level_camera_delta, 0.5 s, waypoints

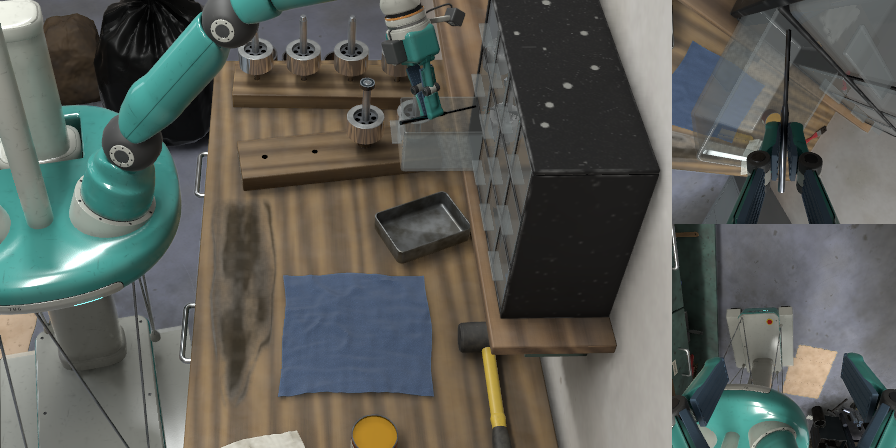R -632 1180 819, 0 100 0, -97 0 -22, 96. L 169 1046 1227, 30 86 -41, 50 -51 -71, 6. Camera 1540, 1 73 68, 100 -2 0

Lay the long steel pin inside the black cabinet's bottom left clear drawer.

R500500500 L517526508515502503494
